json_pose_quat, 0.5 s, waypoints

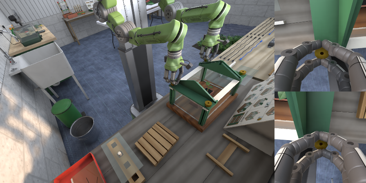R 412 -148 211, 0 0 -100, 8 -100 0, 0, tips 19 -5 146, 18 3 145, -18 8 145, -18 -1 144. L 419 154 206, 0 0 -100, -15 -99 0, 0, tips 19 9 146, 18 -4 145, -18 -2 145, -18 5 146. Base. Camera 751 -569 661, -64 36 -68, 61 77 -17
{"right": {"position": [0.412, -0.148, 0.211], "rotation": [0.000, -0.999, -0.040, -0.002], "gripper": 0.000, "thumb": [0.019, -0.005, 0.146], "index": [0.018, 0.003, 0.145], "middle": [-0.018, 0.008, 0.145], "ring": [-0.018, -0.001, 0.144]}, "left": {"position": [0.419, 0.154, 0.206], "rotation": [0.001, -0.997, 0.075, 0.002], "gripper": 0.000, "thumb": [0.019, 0.009, 0.146], "index": [0.018, -0.004, 0.145], "middle": [-0.018, -0.002, 0.145], "ring": [-0.018, 0.005, 0.146]}, "base": [0.000, 0.000, 0.000]}

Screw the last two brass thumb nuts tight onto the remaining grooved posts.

{"right": {"position": [0.412, -0.148, 0.209], "rotation": [0.000, -0.867, 0.498, -0.002], "thumb": [0.019, 0.001, 0.144], "index": [0.018, -0.005, 0.142], "middle": [-0.018, 0.002, 0.143], "ring": [-0.018, 0.003, 0.142]}, "left": {"position": [0.419, 0.153, 0.207], "rotation": [0.002, -0.805, 0.593, 0.001], "thumb": [0.018, 0.001, 0.143], "index": [0.018, 0.007, 0.140], "middle": [-0.018, 0.007, 0.141], "ring": [-0.018, -0.007, 0.140]}}
